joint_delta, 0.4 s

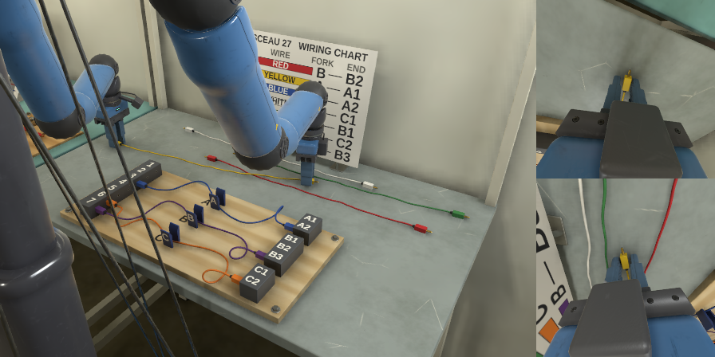R joints -12 26 64 0 -91 82, 580 -112 865, 0 0 -100, -94 -34 0, 20. L joints 33 15 80 0 -96 65, 461 459 864, 0 0 -100, 99 14 0, 20. Torso joints 768. Base. Camera -378 -611 1534, 71 46 -53, 54 -84 0

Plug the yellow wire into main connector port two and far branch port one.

R500501499500500500480 L500500500500500500480 B500500500
